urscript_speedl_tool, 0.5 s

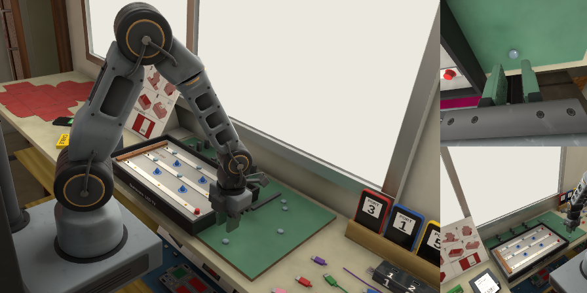R 59 621 774, 0 100 0, 70 0 -72, 24. Base. Camera 698, 3 47 88, 100 -6 0

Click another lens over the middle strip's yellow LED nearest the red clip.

speedl(in_tool([-0.002, 0.000, 0.094, 0.00, 0.00, 0.00]), a=5)
rq_move(191)
set_base([0.000, 0.000, 0.000])
